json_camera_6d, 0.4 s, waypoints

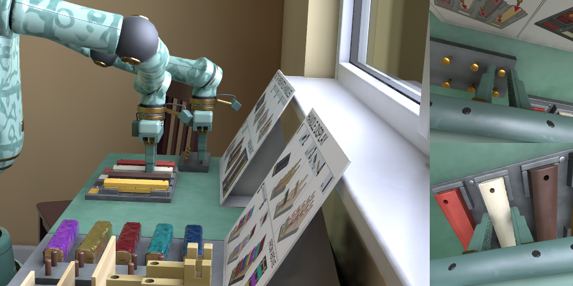R -154 59 1722, -4 98 21, -3 21 -98, 29. L -34 31 1866, -4 98 21, -1 21 -98, 21. Camera 460, 4 -98 -21
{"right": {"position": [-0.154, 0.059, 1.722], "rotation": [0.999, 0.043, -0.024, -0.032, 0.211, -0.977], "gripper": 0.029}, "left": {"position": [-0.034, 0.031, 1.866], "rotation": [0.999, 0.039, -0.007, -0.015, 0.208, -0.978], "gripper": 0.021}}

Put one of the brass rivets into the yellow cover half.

{"right": {"position": [-0.154, 0.059, 1.722], "rotation": [0.999, 0.045, -0.022, -0.031, 0.211, -0.977], "gripper": 0.000}, "left": {"position": [-0.034, 0.031, 1.866], "rotation": [0.999, 0.039, -0.006, -0.015, 0.208, -0.978], "gripper": 0.000}}
